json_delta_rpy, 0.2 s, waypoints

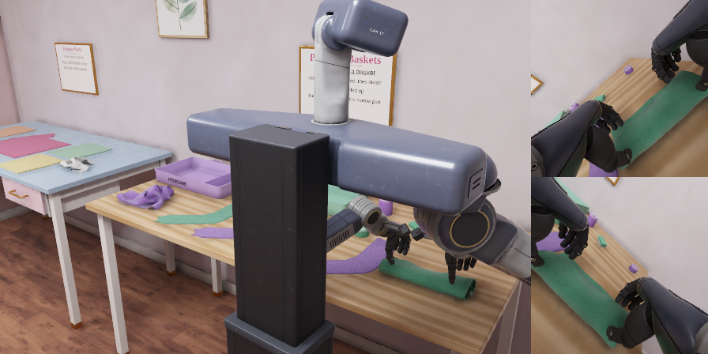R 536 -79 70, 20 5 -98, 95 22 20, 42, tips 15 18 125, 21 75 125, 4 76 125, -13 76 121, -27 77 109. L 528 81 71, 19 -2 -98, -97 12 -20, 42, tips 15 -19 124, 21 -75 125, 4 -76 125, -13 -76 121, -27 -78 109. Base. Camera -668 -458 751, 71 62 -32, 65 -76 -2

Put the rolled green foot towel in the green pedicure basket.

{"right": {"position": {"x": -6.3, "y": -0.8, "z": -5.3}, "rotation": {"roll": 0.0, "pitch": -4.9, "yaw": -0.5}, "thumb": {"thumb_x": 0.1, "thumb_y": -0.2, "thumb_z": 0.0}, "index": {"index_x": 0.0, "index_y": 0.1, "index_z": 0.0}, "middle": {"middle_x": 0.0, "middle_y": 0.1, "middle_z": 0.0}, "ring": {"ring_x": 0.0, "ring_y": 0.1, "ring_z": 0.0}, "little": {"little_x": 0.1, "little_y": 0.2, "little_z": 0.0}}, "left": {"position": {"x": -6.3, "y": -0.8, "z": -5.2}, "rotation": {"roll": 0.0, "pitch": -4.9, "yaw": -0.5}, "grip": 0.44, "thumb": {"thumb_x": 0.1, "thumb_y": 0.2, "thumb_z": 0.0}, "middle": {"middle_x": 0.0, "middle_y": -0.1, "middle_z": 0.0}, "ring": {"ring_x": 0.0, "ring_y": -0.1, "ring_z": 0.0}, "little": {"little_x": 0.1, "little_y": -0.2, "little_z": 0.0}}, "base": {"forward": 0.0, "left": -0.5, "turn_left": 0.0}}
